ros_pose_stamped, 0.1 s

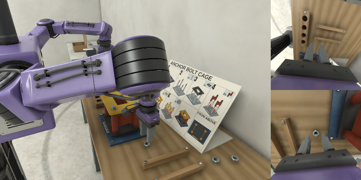R 446 -186 58, 0 0 -100, -6 100 0, 38. L 459 306 212, 0 0 -100, 100 -9 0, 20. Base. Camera 145 -677 538, 41 80 -43, 89 -46 -1
right_pose: {position: {x: 0.4465, y: -0.1860, z: 0.0579}, orientation: {x: 0.029, y: -1.000, z: -0.001, w: 0.002}}
right_gripper: {position: 0.0384}
left_pose: {position: {x: 0.4591, y: 0.3061, z: 0.2123}, orientation: {x: 0.740, y: 0.673, z: -0.001, w: 0.001}}
left_gripper: {position: 0.0202}
base: {forward: 0.0000, left: 0.0000, turn_left: 0.000}

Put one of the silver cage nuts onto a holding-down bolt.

right_pose: {position: {x: 0.4466, y: -0.1859, z: 0.0281}, orientation: {x: 0.029, y: -1.000, z: -0.001, w: 0.002}}
left_pose: {position: {x: 0.4594, y: 0.3062, z: 0.2121}, orientation: {x: 0.740, y: 0.673, z: -0.001, w: 0.001}}
